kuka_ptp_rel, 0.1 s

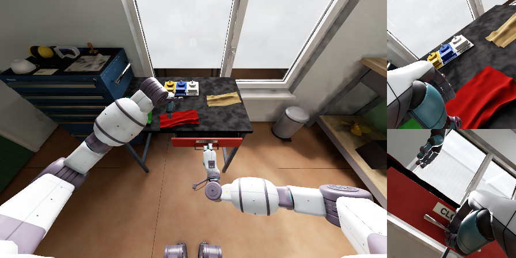R joints 55 41 -93 108 -64 -82 111, 589 -82 713, 82 -1 -58, 58 1 82, 0, tips 22 51 152, 29 65 153, 6 63 153. L joints 62 34 -42 111 25 -88 46, 736 132 888, 0 1 -100, -100 0 0, 40, tips 21 -28 153, 30 -88 155, 6 -88 155. Torso joints 466. Base. Head 0 52. Camera 200 0 1418, 62 0 -79, 0 -100 0

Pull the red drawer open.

R: PTP_REL {A1 -0.60, A2 0.19, A3 -0.10, A4 0.57, A5 -0.57, A6 -0.46, A7 -0.23}
R: GRIP(0.5)
L: GRIP(39.8)
